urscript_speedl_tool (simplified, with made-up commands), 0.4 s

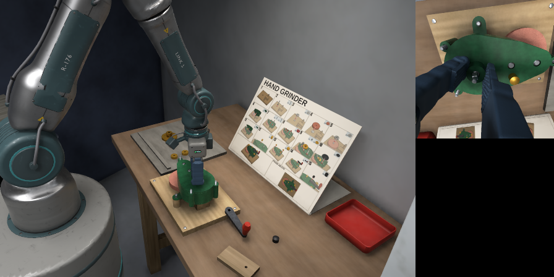R -28 650 824, 0 100 1, -9 -1 100, 25. Base. Camera 759, 0 54 84, 100 -1 0

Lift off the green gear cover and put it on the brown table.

speedl(in_tool([-0.002, 0.000, -0.022, 0.00, 0.00, 0.00]), a=5)
rq_move(226)
set_base([0.000, 0.000, 0.000])
